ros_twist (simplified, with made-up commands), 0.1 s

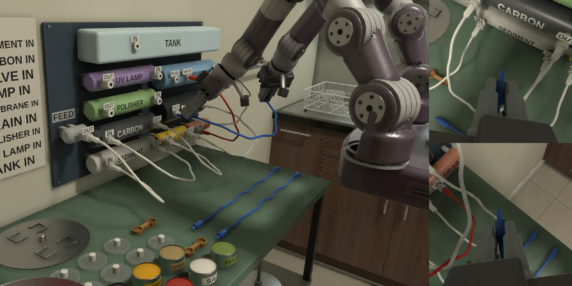R 471 -153 1125, 48 -42 -77, -64 -77 2, 12. L 558 144 1113, 57 31 -76, 35 -93 -12, 12. Base. Camera -69 1041 1398, 49 -81 -32, -85 -53 6

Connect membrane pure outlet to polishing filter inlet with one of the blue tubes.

right_twist: {linear: {x: 0.180, y: 0.054, z: 0.136}, angular: {x: 0.00, y: 0.03, z: 0.69}}
right_gripper: {position: 0.000}
left_twist: {linear: {x: 0.136, y: -0.043, z: 0.061}, angular: {x: 0.08, y: 0.01, z: -0.62}}
left_gripper: {position: 0.000}
cmd_vel: {linear: {x: 0.000, y: 0.000}, angular: {z: 0.00}}
